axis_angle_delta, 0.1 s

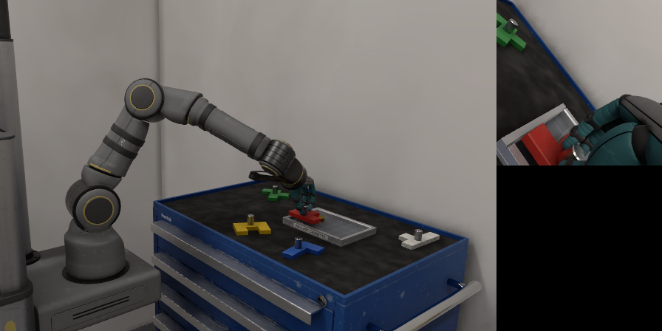R 494 -243 51, 25 5 -97, 95 20 25, 8, tips 12 29 104, 20 49 105, 5 50 105. Base. Camera -371 -1009 437, 64 73 -24, 75 -66 3

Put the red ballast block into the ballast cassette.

position: 0.0 0.0 -0.3; rotation: -0.91 -0.16 -0.39 0.7; gripper: 0.0; thumb: 0.2 1.6 -0.6; index: -0.2 -0.8 -0.3; middle: 0.0 -0.8 -0.4
base: 0.0 0.0 0.0
